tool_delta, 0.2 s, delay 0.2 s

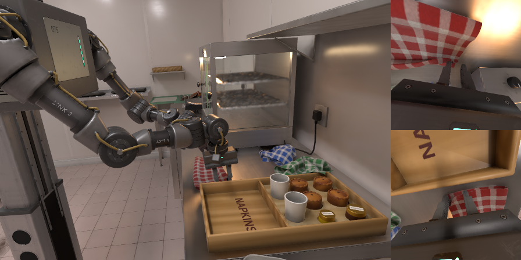R 72 434 745, 11 99 1, -99 11 -7, 34. L 58 433 996, 53 82 20, -6 -20 98, 22. Base. Camera 456, -2 30 95, 100 7 0

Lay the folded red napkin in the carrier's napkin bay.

R508494464510500501509 L493511467502500499513 B500500500
